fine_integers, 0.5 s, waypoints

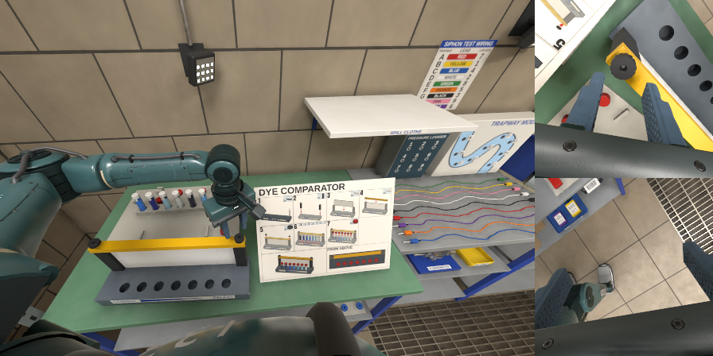R 201 -369 864, 33 1 -94, -2 -100 -1, 110. L 383 182 1008, 0 1 -100, -79 62 0, 38. Base. Head 15 40. Camera 111 22 1438, 74 20 -64, 26 -97 0
20082,-36856,86359,-30876,296,-5238,11000,38290,18234,100842,-13689,28205,117,3827,0,0,0,2622,7003

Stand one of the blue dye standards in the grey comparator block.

20081,-36847,86363,-30878,296,-5238,11000,40954,26660,102036,-21724,22651,129,3827,-4,18,-3,2617,7011
